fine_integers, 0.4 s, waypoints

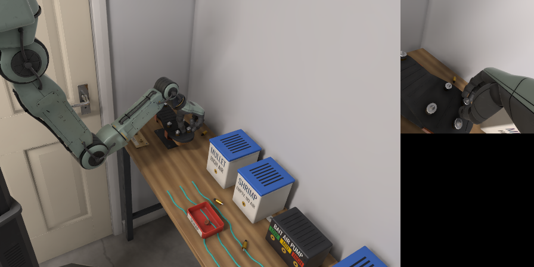R 655 -107 119, -1 0 -100, 94 -35 -1, 23, tips 20 35 149, 31 77 150, 8 77 150, -14 48 79. Base. Camera -297 -788 1014, 66 43 -62, 60 -79 9
65484,-10734,11917,-25729,-17939,151,2281,1966,3488,14874,3053,7669,15002,838,7688,15012,-1357,4806,7905,0,0,0

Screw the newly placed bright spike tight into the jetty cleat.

65592,-10890,11974,-19566,-24548,-35,2247,1974,3443,14839,3055,7644,15000,835,7670,15020,-1357,4820,7984,-9,0,-3
